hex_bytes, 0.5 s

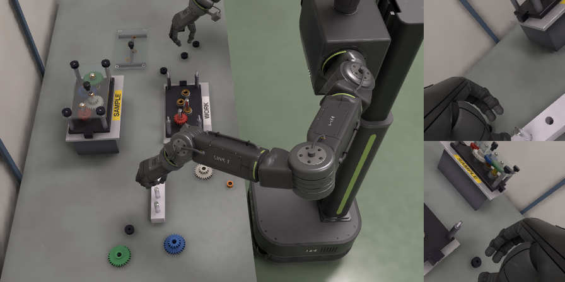R -87 1020 1161, 0 100 0, -97 0 -23, 20, tips 13 23 105, 20 55 105, 6 56 105, -8 34 55, -18 33 50. L -148 1058 660, 0 100 0, 100 0 6, 23, tips 12 -21 105, 20 -57 106, 5 -57 106, -9 -34 56, -18 -33 50. Base. Camera 1173, 0 80 60, 100 0 0

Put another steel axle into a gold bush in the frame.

800800800800800800C038008008008008008008008008008008008008008008008248059FC800800800B4A800800800800800800800800800800800800800800800800800800
